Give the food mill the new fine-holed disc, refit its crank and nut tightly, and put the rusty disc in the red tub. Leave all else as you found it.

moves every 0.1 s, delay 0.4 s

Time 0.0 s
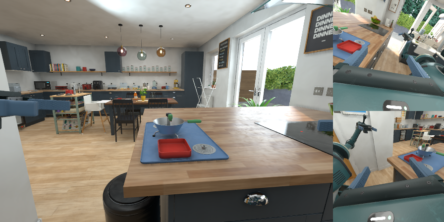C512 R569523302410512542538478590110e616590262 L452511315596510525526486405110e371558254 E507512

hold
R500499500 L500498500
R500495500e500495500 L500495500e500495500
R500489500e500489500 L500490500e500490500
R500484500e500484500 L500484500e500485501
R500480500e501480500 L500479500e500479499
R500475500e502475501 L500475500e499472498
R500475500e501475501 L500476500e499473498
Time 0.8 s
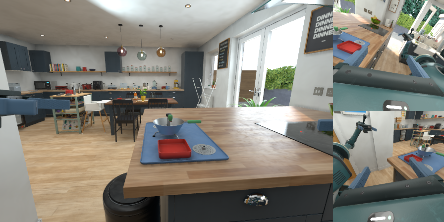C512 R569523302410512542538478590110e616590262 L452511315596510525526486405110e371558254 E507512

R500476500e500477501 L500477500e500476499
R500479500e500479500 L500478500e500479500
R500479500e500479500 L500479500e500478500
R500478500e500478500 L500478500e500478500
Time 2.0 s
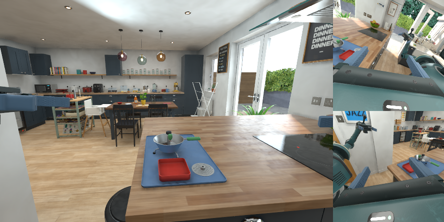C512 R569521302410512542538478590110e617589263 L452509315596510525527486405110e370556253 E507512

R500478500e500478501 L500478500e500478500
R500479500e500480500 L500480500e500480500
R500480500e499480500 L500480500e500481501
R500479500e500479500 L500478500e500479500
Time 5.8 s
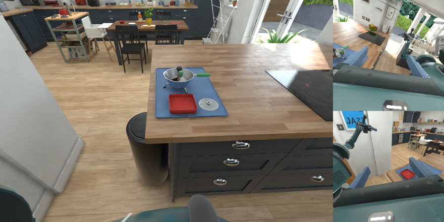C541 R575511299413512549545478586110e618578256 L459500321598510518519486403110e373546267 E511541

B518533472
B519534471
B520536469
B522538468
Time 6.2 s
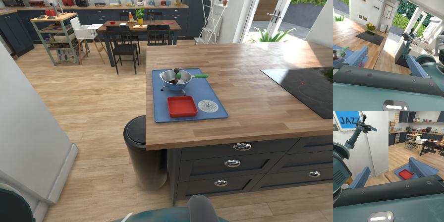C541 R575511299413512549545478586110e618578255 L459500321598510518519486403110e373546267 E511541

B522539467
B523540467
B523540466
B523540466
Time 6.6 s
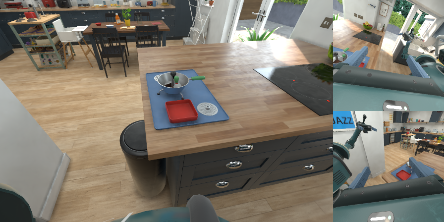C541 R575511299413512549545478586110e618578256 L459500321598510518519486403110e373546267 E511541

B522539466
B522539467
B522538468
B521537469
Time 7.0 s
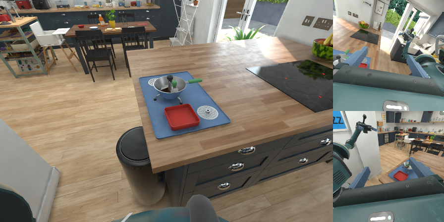C541 R575511299413512549545478586110e618578256 L459500321598510518519486403110e373546267 E511541

B521536469
B519535471
B518532473
B517530475
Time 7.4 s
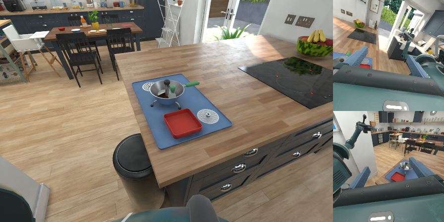C541 R575511299413512549545478586110e619578256 L459500321598510518519486403110e373546267 E511541

B515527477
B513524479
B512521482
B511519485
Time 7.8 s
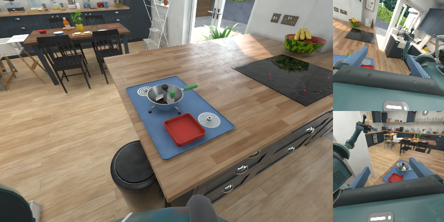C541 R575511299413512549545478586110e619578255 L459500321598510518519486403110e374546267 E511541

B508516488
B506512490
B504508493
B503504496
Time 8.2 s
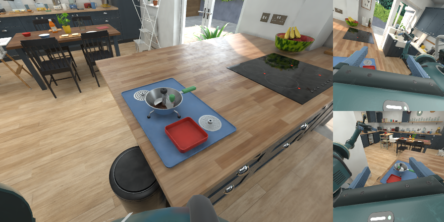C541 R575511299413512549545478586110e619578256 L459500321598510518519486403110e373546267 E511541

hold
hold
hold
hold
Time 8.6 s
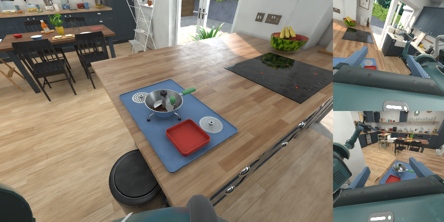C541 R575511299413512549545478586110e619578256 L459500321598510518519486403110e374546267 E511541

hold
hold
L500501501
L498502504501500500500
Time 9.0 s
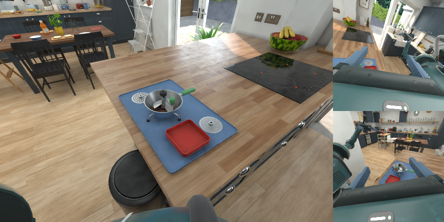C541 R575511299413512549545478586110e618578256 L459500321598510518519486403110e373546267 E511541

L495504508503500500500
L493507512505500501500e503509507
L493511517506500501500e505514510
L493515521508500502500e506516511
L494519524509500502500e507516512
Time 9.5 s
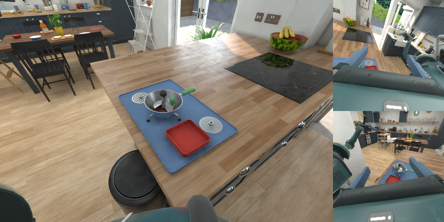C541 R575511299413512549545478586110e618578256 L459500322598510518519487403110e373547267 E511541

L496524527510502503500e510517517
L500528529511503505500e513517521
L506531531512504507500e516516525
L513535531513506508500e518514527
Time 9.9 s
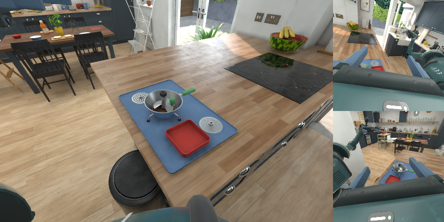C541 R575512299413512549545478586110e618578255 L456506329598510519519497402110e375551270 E511541

L520538530514509510500e521511530
L527540528515511512500e524507532
L534541525516513513500e528504534
L540542521518515515500e530499535
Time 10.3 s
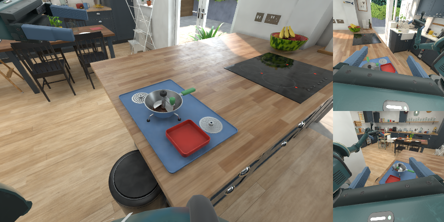C541 R575511299413512549545478586110e619578256 L456518341598515516513515402110e380558279 E511541

L543542517519518518500e533494536
L544540514519520520500e534486535
L542537511520521521500e536482533
L538535508520522522500e536477530
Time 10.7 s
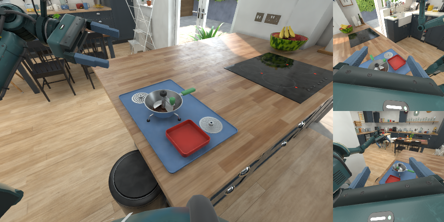C541 R575511299413512549545478586110e619578256 L468535352596529503492537407110e391562293 E511541

L531531506520523523500e536476526
L524526507519523524500e535471522
L518522508519523524500e535470519
L511516509517521524500e531467514
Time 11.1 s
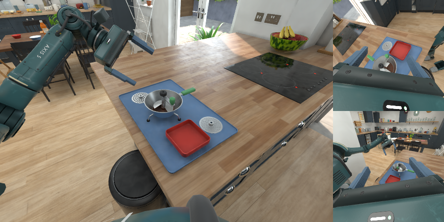C541 R575511300413512549545478586110e619578256 L486552358581557488453552429110e405557307 E511541

Re500501500 L505511510516519523500e529469510
L499504511514517522500e526469507
L496501511512515521500e525472505
L494497511510512519500e521476502
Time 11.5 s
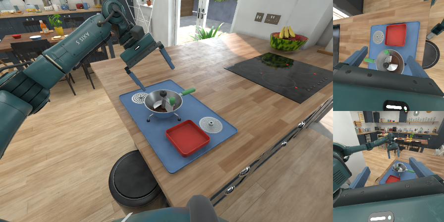C541 R575512299413512549545478586110e618578255 L495563361552584484418544465110e420546317 E511541

L493495509509510516500e518480502
L493493508507508513500e515483501
L495494506505506510500e510487499
L497496504503503507500
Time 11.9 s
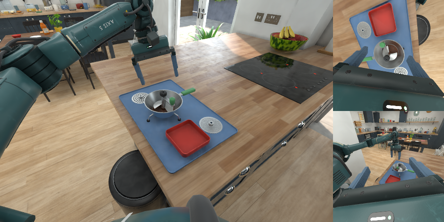C541 R575512299413512549545478586110e618578255 L494564366520598492402519493110e431534321 E511541

L498498502
hold
hold
hold
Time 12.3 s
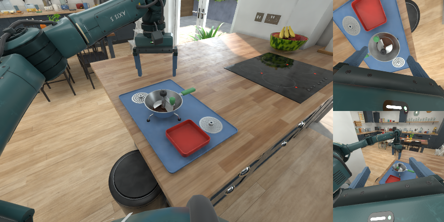C541 R575511299413512548545478586110e619578256 L492561369502600499400502505110e437526321 E511541

L500500500500501500500
L502504503500504500486
L504512510500510500500
L507522517500517500462
L509529523500523500500
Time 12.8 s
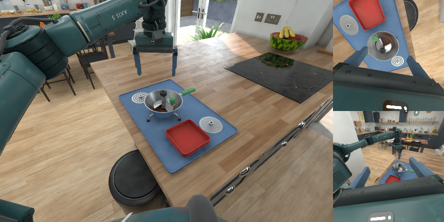C541 R575511299413512549545478586110e619578256 L491561369500600500400500504110e438525321 E511541

L510529523500523500468
L508524518500519500500
L505515511500512500500
L502506506501505500500
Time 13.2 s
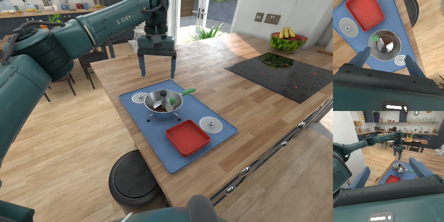C541 R575511299413512549545478586110e619578256 L493566373500600500402500518092e442527321 E511541

hold
hold
hold
hold
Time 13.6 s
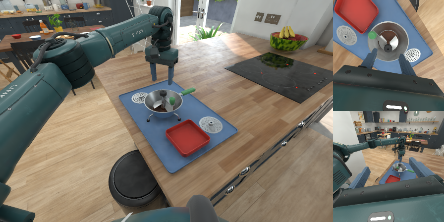C541 R575511299413512549545478586110e618578255 L495575381500600499410500544060e451531322 E511541

L500511501500500500489
L501522503500500500482
L501528503
L501526503500500500489
L501524501
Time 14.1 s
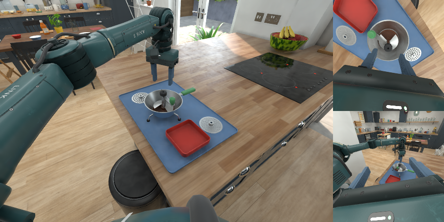C541 R575511299413512549545478586110e619578256 L496576381500600500410500545060e451531322 E511541

L500520500
L500512500
hold
hold
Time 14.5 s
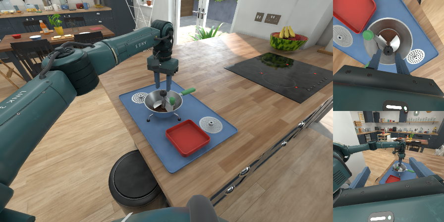C541 R575511299413512549545478586110e619578255 L496586382500600500410500545039e452536322 E511541

L500499500500500500478
hold
hold
hold
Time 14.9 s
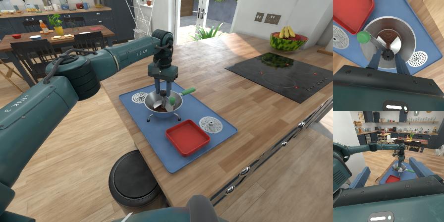C541 R575511299413512549545478586110e619578256 L496591382500600500410500545039e451539322 E511541

hold
hold
L500502501500496500500
L500503501500489500500
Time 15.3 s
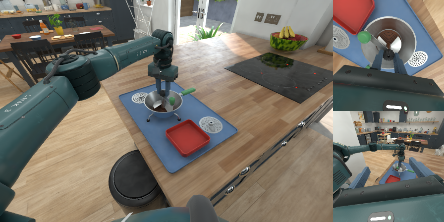C541 R575511299413512549545478586110e619578256 L496591382500600500411500545029e451539322 E511541

L500503501500477500500
L500503501500465499500
L500503501500453499500
L500503501500446500500
L500503501500442500500
L500502501500441499500
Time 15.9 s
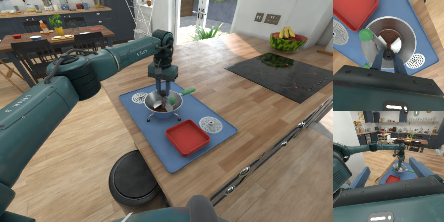C541 R575511300413512549545478586110e619578256 L496591382500600500405500531029e452539323 E511541

L500502501500441499500
L500501501500442499500
L501500501500441499500
L501500501500441500500
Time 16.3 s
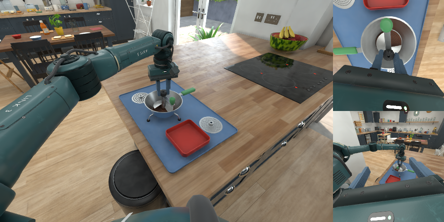C541 R575511300413512549545478586110e619578256 L496591382499600500408500460029e452539323 E511541

L500500501500441500500
L500500501501441500500
L500500501501442500500
L500500501500442499500
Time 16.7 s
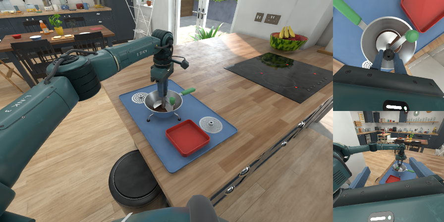C541 R575511300413512548545478586110e619578256 L496591382500600500468500405029e452539322 E511541

L500500501501441500500
L500500502501441500500
L499500502500442500500
L499500501500441500500
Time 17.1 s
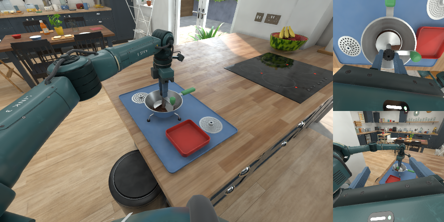C541 R575511299413512549545478586110e619578256 L496591382499600500548500412029e452539322 E511541

L500500501501441500500
L500500501500442500500
L500499501500442500500
L500499501500442500500
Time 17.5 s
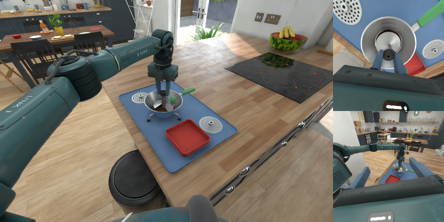C541 R575511299413512549545478586110e619578256 L496591382500600499597500476029e452539322 E511541

L500500501500442500500
L500500500500442500500
L500499500500442500500
L500499500500442500500
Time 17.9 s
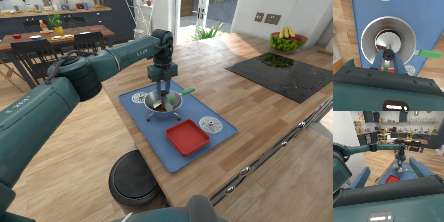C541 R575511299413512549545478586110e619578256 L496591382500600500582500557029e452540322 E511541

L500499500500442500500
L500499500500446500510
L500499500500465500500
L500500500500486500500
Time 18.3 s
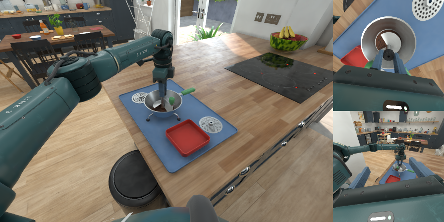C541 R575511299413512549545478586110e619578255 L496591382500600500514500599029e452540322 E511541

hold
hold
L500500499
hold
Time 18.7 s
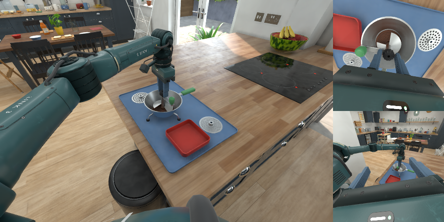C541 R575511299413512549545478586110e619578256 L496591382500600500446500584039e452540322 E511541

L500500500
hold
hold
L500500500500525500500
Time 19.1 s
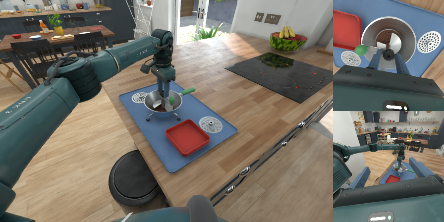C541 R575511299413512549545478586110e619578256 L496591382500600500444500583039e452540322 E511541

L500500500500550500500
L500500500500561500500
L500500500500562500500
L500500500500563500500
L500500500500562500500
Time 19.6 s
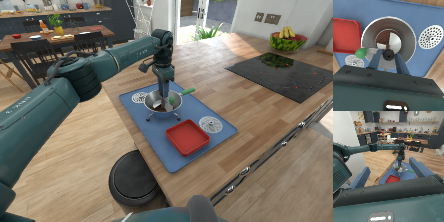C541 R575511299413512549545478586110e619578256 L496591382500600500465500594039e452540322 E511541

L501500500500562500500
L501500500501563500500
L500500500501562500500
L499500500500562500500
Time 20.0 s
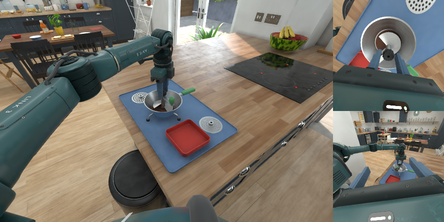C541 R575511299413512549545478586110e619578256 L496591382500600500551500586039e452540322 E511541

L499500500500563500500
L500501500500562500500
L500501500500562500500
L500500500500562500500
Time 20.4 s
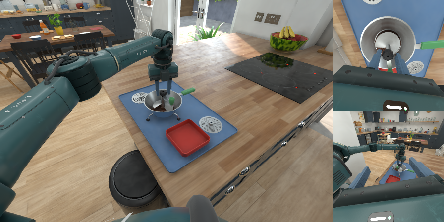C541 R575511299413512549545478586110e619578256 L496591382500600500599500515039e452539322 E511541

L501500500501563500500
L500500500501563500500
L500500500500563500500
L500500500500562500500
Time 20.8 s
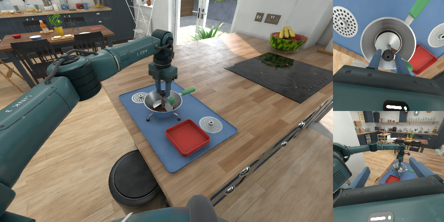C541 R575511299413512549545478586110e619578256 L496591382500600500573500432039e452539322 E511541

L501501500500562500500
L500501500500562500500
L500500500500562500500
L500500500500558500484
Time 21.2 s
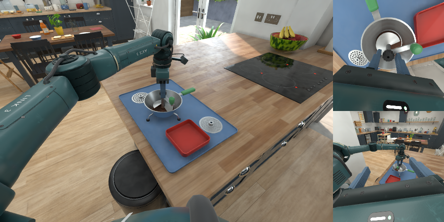C541 R575511299413512549545478586110e619578256 L496591382500600500492500400039e451539322 E511541

L500500500500538500500
hold
hold
L500500501500496500500
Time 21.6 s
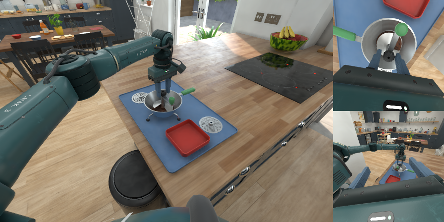C541 R575511299413512549545478586110e619578256 L496591382500600500418500443039e451539322 E511541

L500500501500475500493
L500500500500452500504
L500500500500440500500
L500500500500438500500
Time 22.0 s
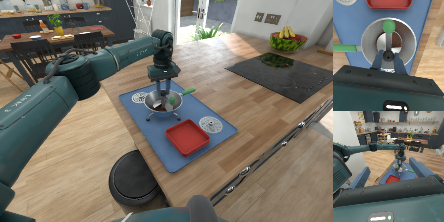C541 R575511299413512549545478586110e619578256 L496591382500600500407500463029e451539322 E511541

L500500500500437500500
L500500500499437500500
L500500500499438500500
L500500500499438500500
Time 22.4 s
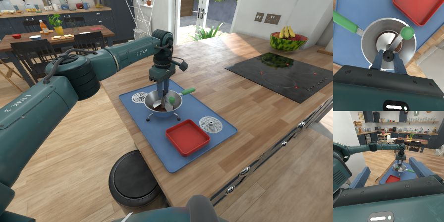C541 R575511299413512549545478586110e619578256 L496591382500600500450500414029e451539322 E511541

L500500499500437499500
L500500499500438499500
L500500499499437499500
L500500499499437500500
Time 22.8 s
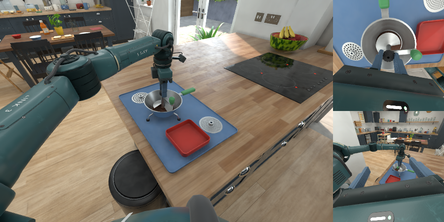C541 R575511299413512549545478586110e619578256 L496591383500600500537501407029e452539322 E511541

L501500499499438499500
L501500498499438499500
L501500499500437499500
L502500499500438499500
